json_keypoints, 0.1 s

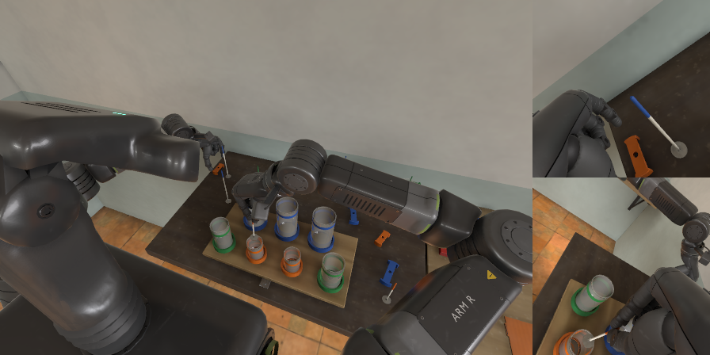R 329 12 176, 1 7 -100, 17 98 7, 0, tips 15 36 125, 17 50 125, 7 44 73, -10 40 64, -21 39 58. L 611 300 46, -1 -9 -100, -100 3 0, 45, tips 15 -6 124, 15 -88 125, 7 -44 74, -10 -40 66, -22 -39 59. Base. Camera -5 -198 652, 66 32 -68, 39 -92 -6
{"right": {"points": [327.7, 3.4, 295.4, 327.0, 1.9, 175.0, 330.5, 21.6, 176.4], "thumb": [14.5, 36.1, 124.8], "index": [16.8, 50.4, 125.2], "middle": [6.6, 43.8, 72.8], "ring": [-9.7, 40.4, 64.3], "little": [-21.4, 39.4, 58.1]}, "left": {"points": [611.8, 311.2, 165.1, 578.6, 301.4, 45.7, 643.5, 299.5, 45.5], "thumb": [15.4, -5.8, 124.2], "index": [15.1, -87.8, 125.1], "middle": [6.6, -43.7, 74.0], "ring": [-9.7, -40.2, 65.7], "little": [-21.5, -39.4, 59.5]}, "base": [0.0, 0.0, 0.000]}

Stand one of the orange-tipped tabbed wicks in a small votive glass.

{"right": {"points": [328.9, 8.4, 285.6, 327.1, 3.8, 165.3, 330.5, 23.5, 166.2], "thumb": [14.9, 39.7, 123.8], "index": [16.8, 51.4, 125.7], "middle": [6.6, 43.8, 72.7], "ring": [-9.8, 40.5, 64.1], "little": [-21.1, 39.4, 58.7]}, "left": {"points": [610.4, 312.2, 156.8, 577.5, 302.7, 37.3, 642.4, 300.0, 37.3], "thumb": [15.4, -6.1, 124.2], "index": [15.1, -88.3, 125.0], "middle": [6.6, -43.1, 73.4], "ring": [-9.8, -40.3, 65.1], "little": [-20.9, -39.3, 58.8]}, "base": [-0.1, 0.1, 0.000]}
